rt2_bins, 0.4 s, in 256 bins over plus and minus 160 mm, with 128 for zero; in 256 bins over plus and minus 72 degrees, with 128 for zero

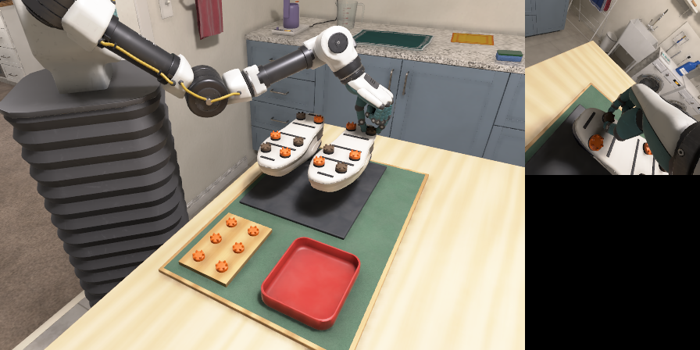R 636 -230 1013, 0 0 -100, 82 -58 0, 9, tips 14 30 124, 17 62 126, 6 45 63, -10 43 56, -22 42 51. Base. Camera 217 -991 1445, 15 82 -56, 98 -21 -4

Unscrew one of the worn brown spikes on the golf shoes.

0 128 128 128 128 128 194 255 128 126 129 127 131 130 128 128 128 128 128 128 128 128 128 128 128 128
